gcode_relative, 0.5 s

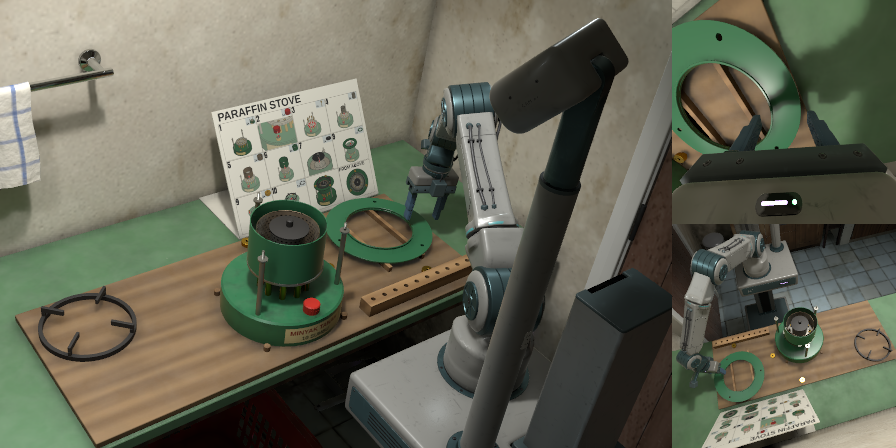R 582 -319 67, 2 9 -100, -31 -95 -9, 66. Base. Camera -630 977 1253, 62 -53 -58, -58 -81 12

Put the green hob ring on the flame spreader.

G91 G1 X0.8 Y-0.4 Z-21.8 A-0.3 B-0.4 C-0.5 S65.7
